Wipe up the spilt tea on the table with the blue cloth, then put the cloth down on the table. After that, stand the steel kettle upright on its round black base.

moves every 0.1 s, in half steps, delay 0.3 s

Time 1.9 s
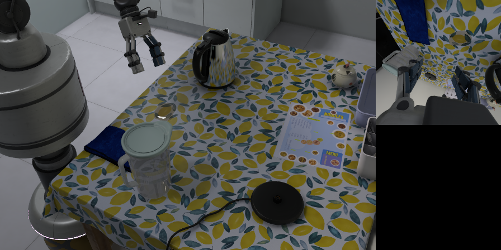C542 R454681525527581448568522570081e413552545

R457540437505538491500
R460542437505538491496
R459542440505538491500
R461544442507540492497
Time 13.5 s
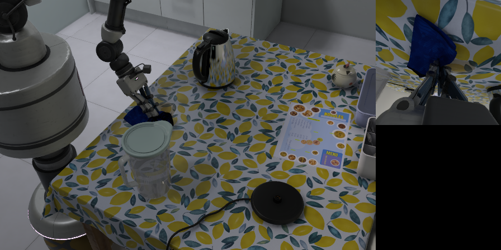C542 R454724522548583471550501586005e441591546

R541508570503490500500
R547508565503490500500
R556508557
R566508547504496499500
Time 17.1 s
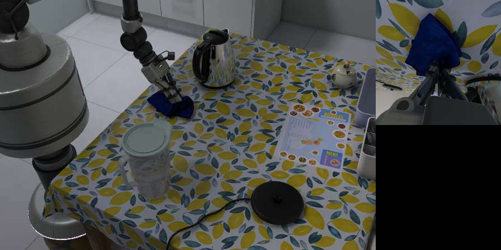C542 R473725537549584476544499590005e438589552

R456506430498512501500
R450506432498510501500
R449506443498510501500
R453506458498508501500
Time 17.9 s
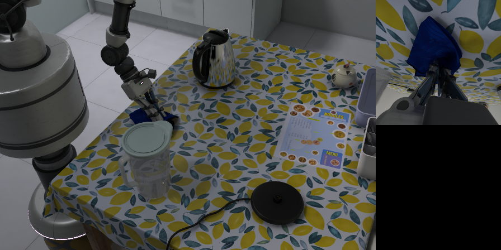C542 R457725514547583470555499584005e444591538

hold
R493492495500502503500
R491478492500504503500
R489462486500512500500
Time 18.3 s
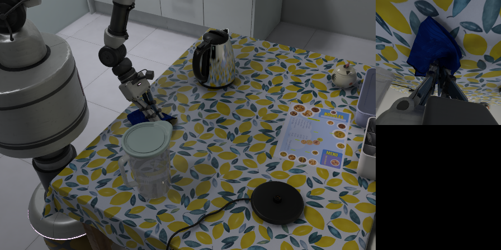C542 R456725513546583470555499584005e444592537

R485452481500520500500
R484456480500528500500
R482466478500534500500
R482478478500536500500
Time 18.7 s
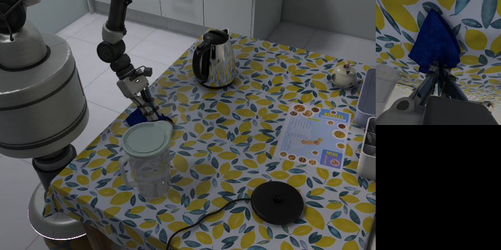C542 R454720511544584468560500580005e443587536

R482486481501538502500
R482492481501538502500
R482494481500538500500
R484498480500538500500
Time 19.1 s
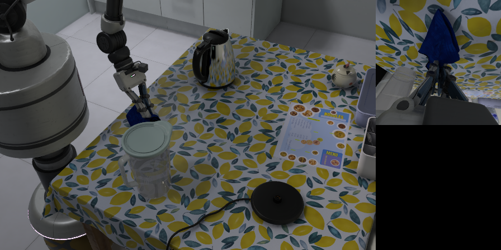C542 R451713506535584459577500564005e439578536

R485500481500538500500
R483504483501538502500
R485506484501536502500
R483510483501534502500
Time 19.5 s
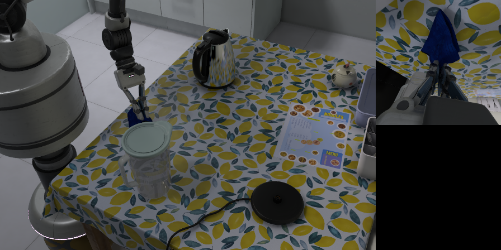C542 R447712502522585452591499541005e438576535

R485512481500532500500
R485516481500530500500
R485522484500530500500
R483534483500526500500
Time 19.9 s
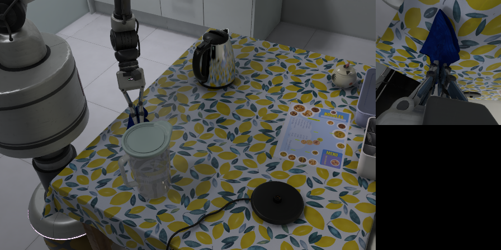C542 R444714499509585448599500517005e439577533

R485540484500522500500
R488540489500514500500
R494532492502508499500
R497518497
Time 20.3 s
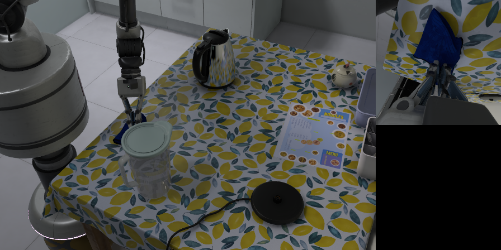C542 R441719495498585447600500497005e442581530

hold
R500502500
hold
R500500500
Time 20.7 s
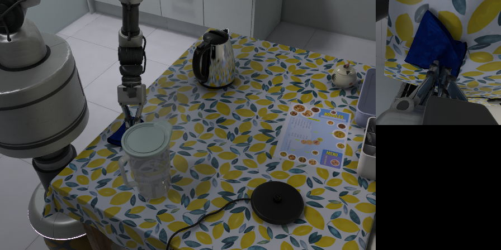C542 R439725494496585448600500492005e445588528

R501490504
R503478510500498500500
R506462523498492501500
R509452537498486501500
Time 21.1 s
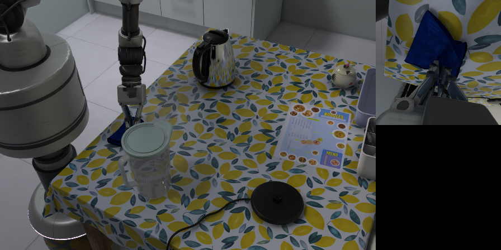C542 R439724494496586448600500492005e445588528

R512454550498476501500
R515468557500470500500
R516482561499466498500
R516494561499464498500
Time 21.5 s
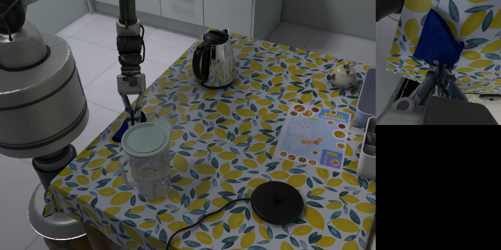C542 R441718499499585448600500498005e441581532

R515502560498464501500
R512510557498466501500
R514520556500468500500
R513530554499470498500
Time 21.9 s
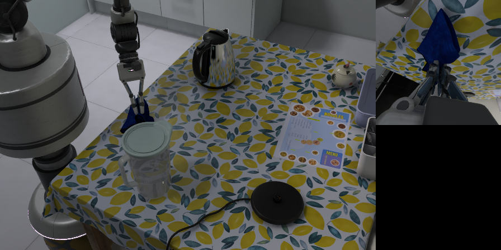C542 R444713512513585448597500524005e435577544

R513540548500476500500
R511546540500484500500
R509542527502492499500
R504532517502496499500
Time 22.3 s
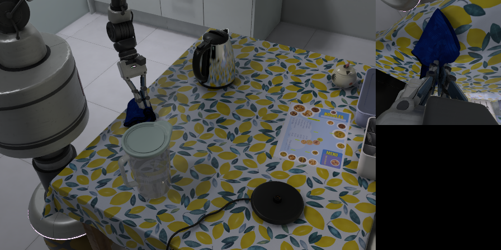C542 R447718524524584451589500545005e432581555

R508518522501496502500
R516508533501494502500
R532508543503492500500
R544508544
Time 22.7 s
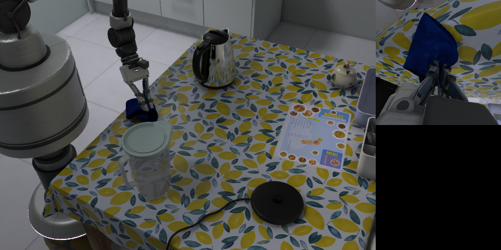C542 R448725529527583452587500550005e433589561

R552506543502496499500
R557508542502496499500
R559508535503496497500
R561506528
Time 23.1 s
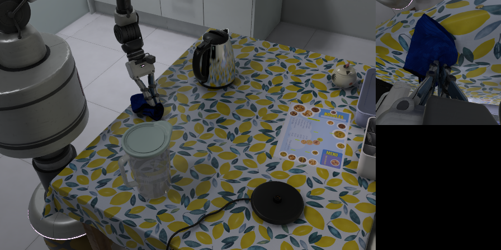C542 R454725536528584453585501553005e431589563

R561508515
R554508503502500499500
R527506483502502499500
R500508464502504499500
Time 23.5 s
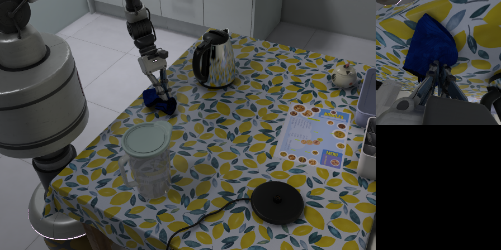C542 R465725543530584454584500555005e432591563

R472508453500506500500
R455508451498506501500
R445508454498504501500
R440506458498504501500
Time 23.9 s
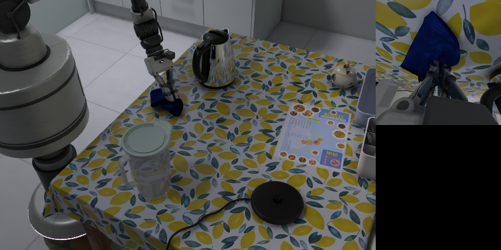C542 R469725540529584455585499553005e434591559

R438506465
R436506472500504503500
R442506482
R451506491
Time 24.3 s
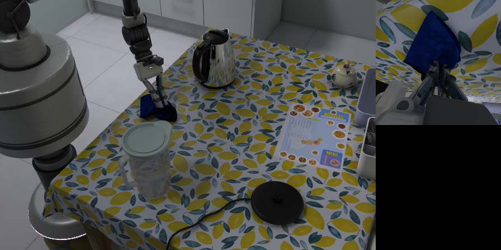C542 R459725532529584453586499551005e435589558

R471506495
hold
hold
hold
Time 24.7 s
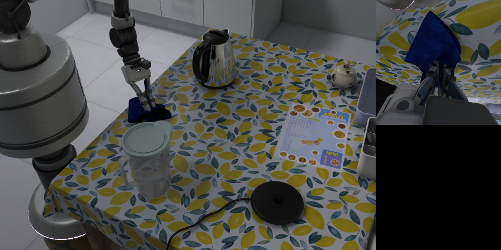C542 R449725529528584453587499550005e433589560

hold
R495492494
R493478488
R493460475500506500500
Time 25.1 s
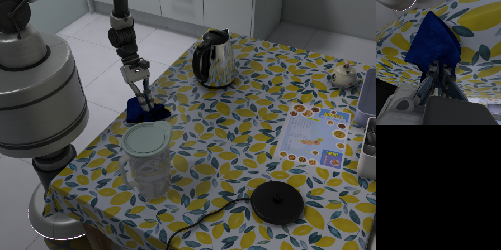C542 R449725529527584453587500550005e433589561

R491448463500514500500
R488450450500524500500
R485460440500530500500
R485478437501534502500
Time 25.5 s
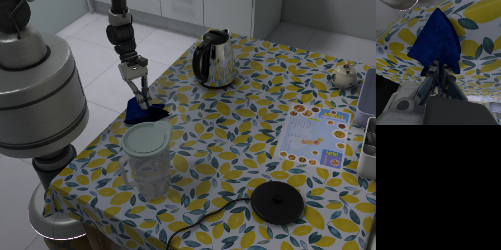C542 R447719526526584453588500548005e432585558

R485490437501536502500
R485500440500538500500
R485506443500536500500
R486518444500532500500
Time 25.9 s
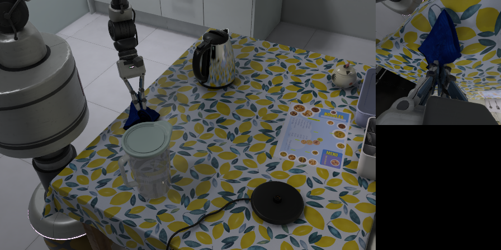C542 R444713514515585449596500528005e434576548

R486528444500530500500
R487540452500524500500
R490546462502518499500
R494542474
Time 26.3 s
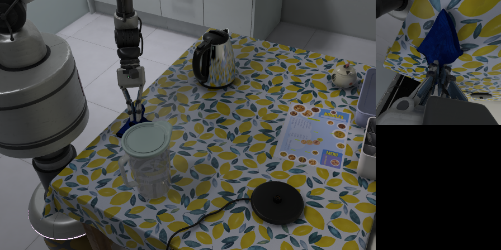C542 R441715502502585448600500503005e438577536

R497530484500504500500
R498516494
R499506498
hold
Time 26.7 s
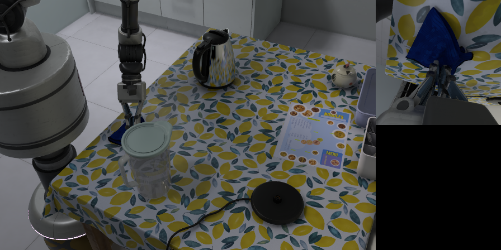C542 R440723494496586448600500493005e444586528

hold
R499502498500500500535
hold
hold
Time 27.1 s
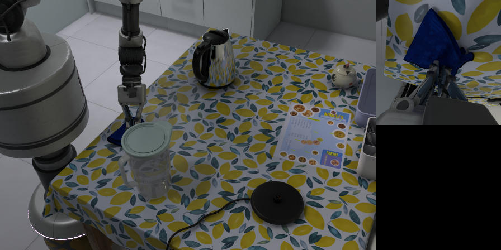C542 R440724494496585448600500492005e445588528

hold
hold
hold
hold
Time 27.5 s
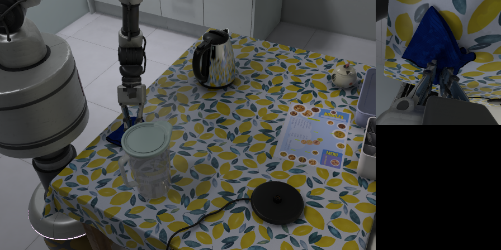C542 R439725494496586448600500492020e445588528

hold
hold
hold
R500488500502502499526
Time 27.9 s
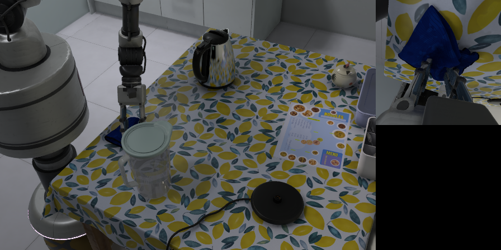C542 R439725494496585448600500492040e445588528

R500472500505506496500
R501450502509512492500
R503436503514516489500
R509426511517520483500
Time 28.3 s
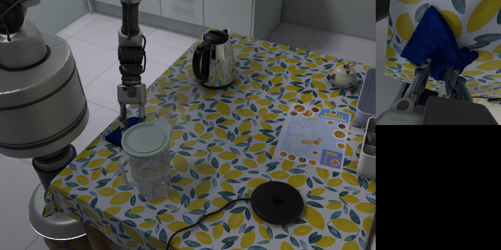C542 R439723494496586449600499491042e445587527

R515426519522520480500
R528432529525520477500
R536442535525518477500
R544452544526516479500
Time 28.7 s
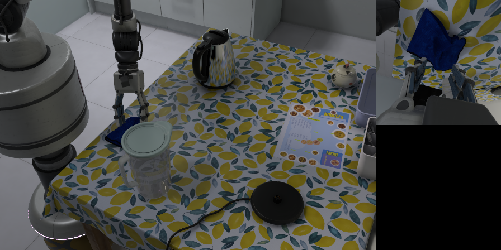C542 R441710496499591459597491479066e438572522

R547458549531516480500
R549462551532516482500
R549462551532516482500
R550464552533516484500
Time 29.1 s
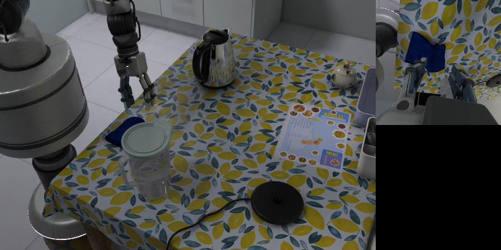C542 R448698504510597476591481464066e426556518

R553466553534514485500
R555466556536512487500
R559466560535512490500
R563468565537510491500
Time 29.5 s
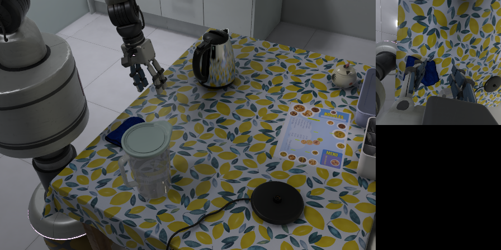C542 R458690514521598497584481449066e419550516

R567470570538508490500
R573470575538504490500
R576472578535502492500
R569478573528498493500
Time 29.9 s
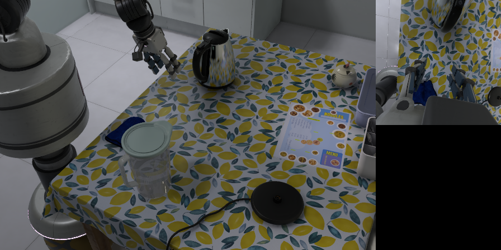C542 R471683527529594520578489438066e417548515

R562484563522496492500
R545488546515496493500
R530492530509496495500
R514498514
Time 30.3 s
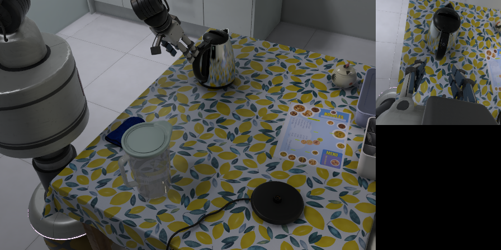C542 R485678542534585539577499436066e421552516

hold
R501500502
hold
R500502500
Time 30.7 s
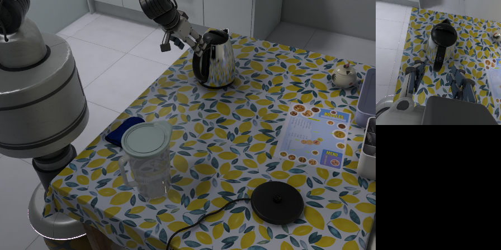C542 R490677548535582545578500438066e424554517

R503510503
R508520509
R515534519
R520548525
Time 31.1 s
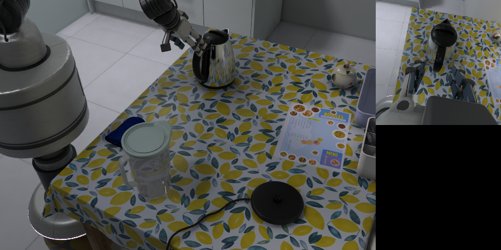C542 R490677548535582545578500438066e424554517

R524554527
R525554528500498500500
R521546526
R518538522
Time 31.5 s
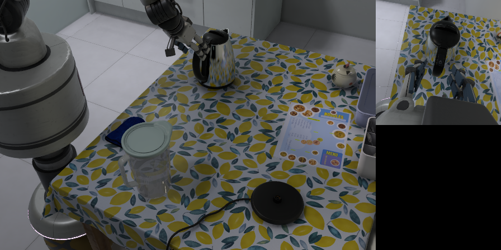C542 R494685552535582545578500438066e429560519

R514528517
R508520514
R506510508
hold
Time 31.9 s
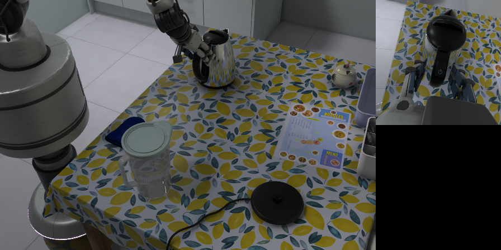C542 R498694557535582545579500439066e436569523

hold
R500500500500500500460
R500500500500500500460
R500500500500500500460
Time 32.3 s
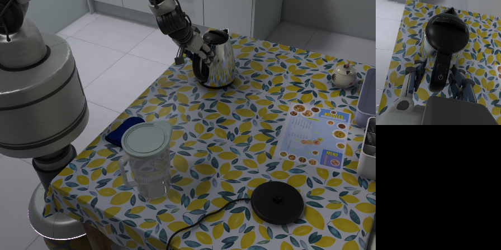C542 R499696559535582545579500439066e437571524

R500500500500500500460
R500500500500500500460
R500500500500500500460
R500500500500500500465
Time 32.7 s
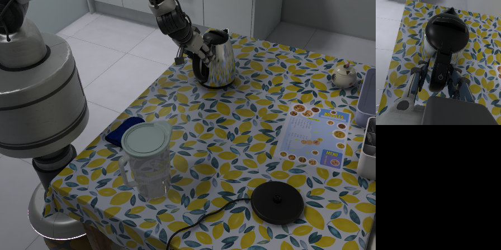C542 R499696559535582545579500439048e437571524

hold
hold
hold
hold
